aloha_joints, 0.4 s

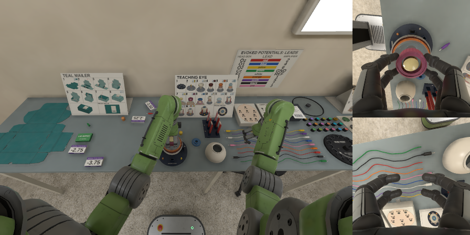R joints 28 6 48 58 121 147 10, 497 -420 126, 0 0 -100, 12 99 0, 40, tips 18 -28 131, 18 28 131, -18 28 131, -18 -28 131. L joints -22 -6 71 45 124 143 -31, 498 25 149, 0 0 -100, 100 5 0, 51, tips 19 34 146, 18 -33 146, -18 -33 146, -18 34 146. Torso joints 808. Base. Head 0 50. Camera 111 -2 791, 64 0 -77, 0 -100 0
[-0.391, -0.099, 1.235, 0.791, 2.166, 2.492, -0.535, 0.40, 0.019, 0.034, 0.146, 0.018, -0.033, 0.146, -0.018, -0.033, 0.146, -0.018, 0.034, 0.146, 0.491, 0.098, 0.842, 1.020, 2.112, 2.557, 0.174, 0.32, 0.018, -0.028, 0.131, 0.018, 0.028, 0.131, -0.018, 0.028, 0.131, -0.018, -0.028, 0.131, 0.808, 0.000, 0.000, 0.000, 0.001, 0.873]

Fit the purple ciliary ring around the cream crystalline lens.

[-0.391, -0.099, 1.235, 0.792, 2.166, 2.492, -0.535, 0.49, 0.019, 0.038, 0.146, 0.018, -0.039, 0.146, -0.018, -0.038, 0.146, -0.018, 0.039, 0.146, 0.491, 0.098, 0.842, 1.020, 2.112, 2.557, 0.174, 0.32, 0.018, -0.028, 0.131, 0.018, 0.028, 0.131, -0.018, 0.028, 0.131, -0.018, -0.028, 0.131, 0.808, 0.000, 0.000, 0.000, -0.002, 0.873]
